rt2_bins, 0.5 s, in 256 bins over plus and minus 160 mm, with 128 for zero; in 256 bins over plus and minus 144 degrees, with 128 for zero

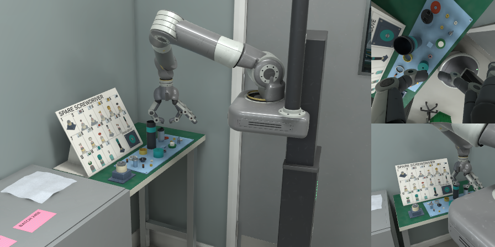R 524 -217 145, 0 0 -100, -92 -38 0, 20, tips 0 -23 158, 30 125 157, 0 21 160, -30 125 157. Base. Camera -199 1776 899, 29 -90 -34, -95 -30 0

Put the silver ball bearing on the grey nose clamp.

0 133 130 76 128 128 128 221 128 128 128 128 128 128 128 128 128 128 128 128 128 128 128
